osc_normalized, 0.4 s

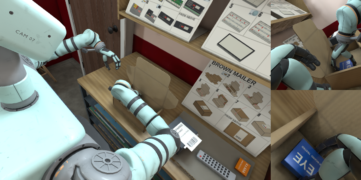R 441 41 878, 0 -1 -100, 100 -1 0, 54, tips 13 7 105, 18 73 105, 4 74 105. L 443 213 1018, -7 -47 -88, -41 82 -41, 40, tips 13 -13 104, 18 -65 105, 4 -66 106. Base. Camera 43 -311 1536, 52 45 -72, 71 -70 7

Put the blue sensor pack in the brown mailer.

[0.000, 0.001, -0.037, 0.000, 0.000, 0.000, 0.03, 0.000, 0.000, 0.000, 0.000, 0.000, 0.000, 0.000, 0.000, 0.000, 0.000, 0.002, -0.001, 0.000, 0.000, 0.000, 0.00, 0.000, 0.000, 0.000, 0.000, 0.000, 0.000, 0.000, 0.000, 0.000, 0.000, 0.000, 0.000]
